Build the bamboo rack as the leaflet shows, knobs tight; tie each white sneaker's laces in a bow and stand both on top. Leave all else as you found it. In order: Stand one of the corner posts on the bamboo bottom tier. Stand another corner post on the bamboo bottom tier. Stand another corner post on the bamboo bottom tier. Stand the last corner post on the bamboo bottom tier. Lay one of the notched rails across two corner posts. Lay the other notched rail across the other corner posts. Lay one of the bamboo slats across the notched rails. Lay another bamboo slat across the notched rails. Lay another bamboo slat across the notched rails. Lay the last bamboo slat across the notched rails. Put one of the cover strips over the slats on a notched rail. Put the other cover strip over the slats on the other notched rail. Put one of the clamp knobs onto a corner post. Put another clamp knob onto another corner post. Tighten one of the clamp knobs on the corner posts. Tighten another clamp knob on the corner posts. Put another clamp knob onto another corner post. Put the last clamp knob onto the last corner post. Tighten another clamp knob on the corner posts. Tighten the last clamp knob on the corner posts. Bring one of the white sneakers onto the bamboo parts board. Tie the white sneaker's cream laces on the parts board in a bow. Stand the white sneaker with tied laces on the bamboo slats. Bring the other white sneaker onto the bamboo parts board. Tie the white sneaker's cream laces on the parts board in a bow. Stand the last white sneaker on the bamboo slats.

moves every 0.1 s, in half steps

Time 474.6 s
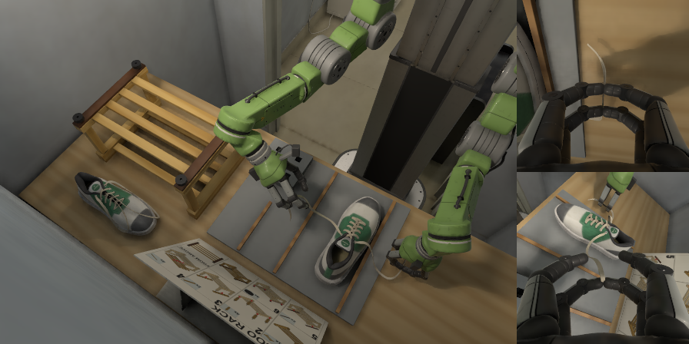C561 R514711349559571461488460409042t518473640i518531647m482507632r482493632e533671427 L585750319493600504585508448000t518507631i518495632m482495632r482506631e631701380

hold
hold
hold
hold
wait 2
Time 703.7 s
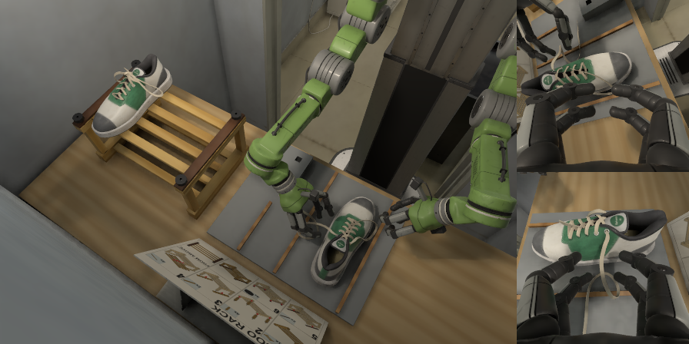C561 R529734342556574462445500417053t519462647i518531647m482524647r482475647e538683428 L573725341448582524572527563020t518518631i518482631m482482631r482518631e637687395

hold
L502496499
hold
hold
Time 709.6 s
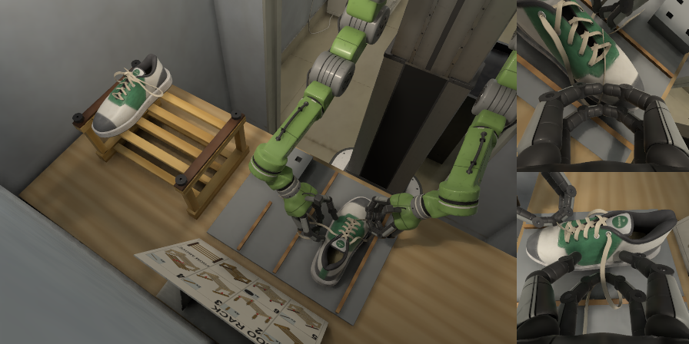C561 R531738340557573462445500417053t519462647i518531647m482507646r482493646e539685428 L566743346442581511493481598000t518506632i518493632m482494633r482506633e642690405

Lt500483486i500526479m500527476r500473476
Lt500481485i500528477m500529474r500471474
hold
Lr500472476
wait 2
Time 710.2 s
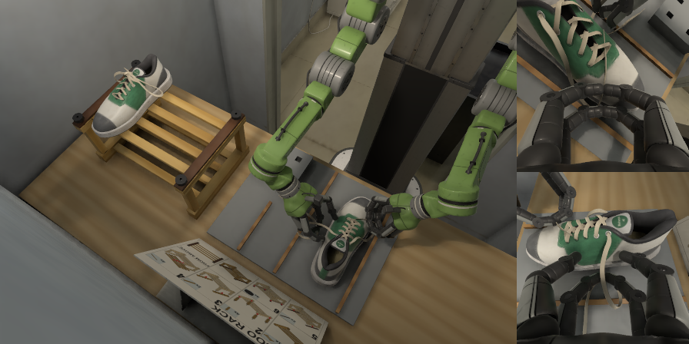C561 R531738340557573462445500417053t519462647i518531647m482507646r482493646e539685428 L565743346443581511493481598000t518506631i518494630m482495631r482505631e642690404

L509490500
L518476500
L521468498
L520470499
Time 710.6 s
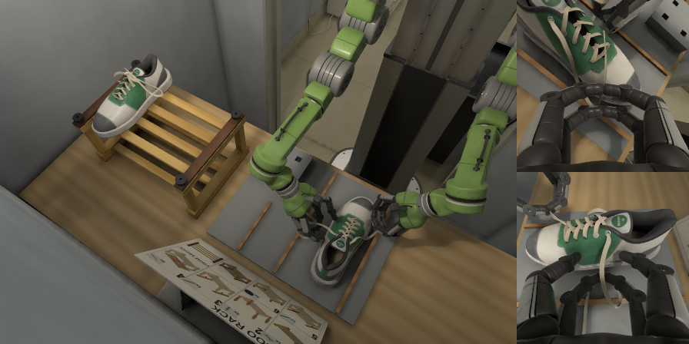C561 R531738340557573462445500417053t519462647i518531647m482507646r482493646e539685428 L568739346443581511493481598000t518505631i518494631m482495631r482505631e642688406

L513480500
hold
hold
hold
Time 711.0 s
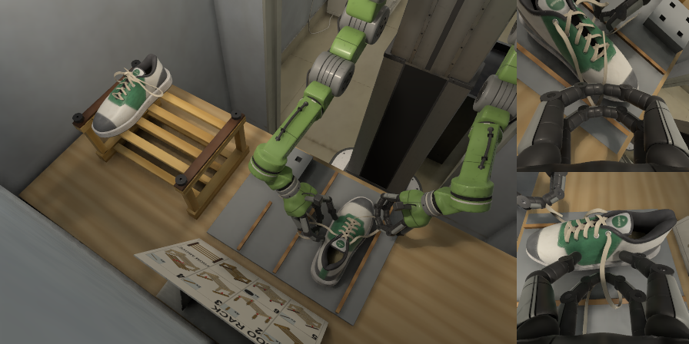C561 R531738340557573462445500417053t519462647i518531647m482507646r482493646e539685428 L570737346443581511493481598000t518505631i518494631m482495631r482505631e642687406

Lm500516494r500485495
Lm500490506r500510506
Lm500486507r500514507
Lm500485506r500515506
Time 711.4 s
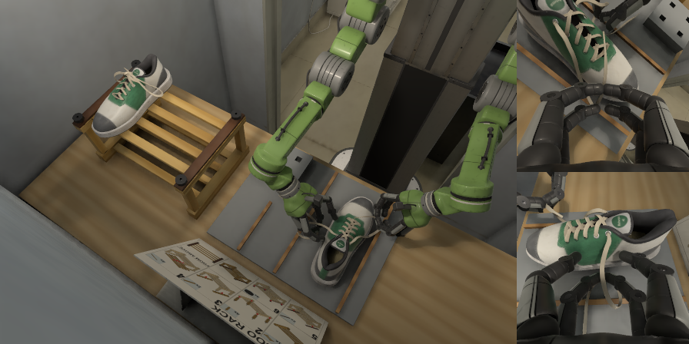C561 R531738340557573462445500417053t519462647i518531647m482507646r482493646e539685428 L570737346443581511493481598000t518505631i518494631m482489636r482511636e642687406

Lm500488505r500516505
Lm500492504r500514504
Lm500493504r500511504
Lm500494503r500508503
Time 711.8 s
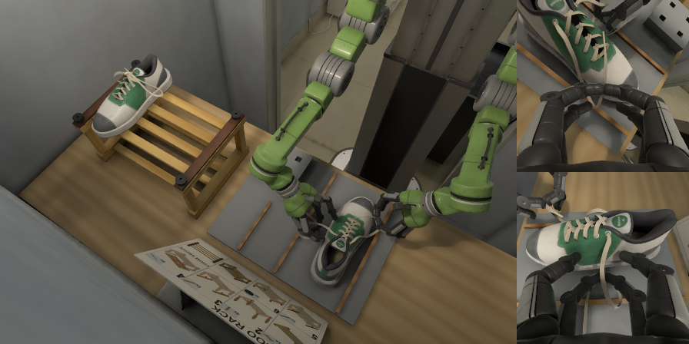C561 R531738340557573462445500417053t519462647i518531647m482507646r482493646e539685428 L570737346443581511493481598000t518505631i518494631m482475643r482530643e642687406

Lm500494503r500506503
Lm500495503r500506503
Lr500506502
hold
R499498503 L500498500r500502501
